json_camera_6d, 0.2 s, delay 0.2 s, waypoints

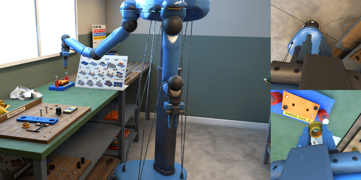R -585 -203 2179, -8 96 27, -31 -28 91, 28. L 191 183 1323, -2 97 24, -99 1 -11, 21. Base. Camera 1376, 2 -97 -24
{"right": {"position": [-0.585, -0.203, 2.179], "rotation": [-0.947, 0.006, -0.322, -0.310, -0.279, 0.909], "gripper": 0.028}, "left": {"position": [0.191, 0.183, 1.323], "rotation": [0.111, 0.239, -0.965, -0.994, 0.007, -0.113], "gripper": 0.021}, "base": [0.000, 0.000, 0.000]}

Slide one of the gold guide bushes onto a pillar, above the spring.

{"right": {"position": [-0.587, -0.191, 2.206], "rotation": [-0.952, 0.043, -0.303, -0.304, -0.252, 0.919], "gripper": 0.000}, "left": {"position": [0.191, 0.183, 1.323], "rotation": [0.112, 0.236, -0.965, -0.993, 0.006, -0.114], "gripper": 0.021}, "base": [0.000, 0.000, 0.000]}
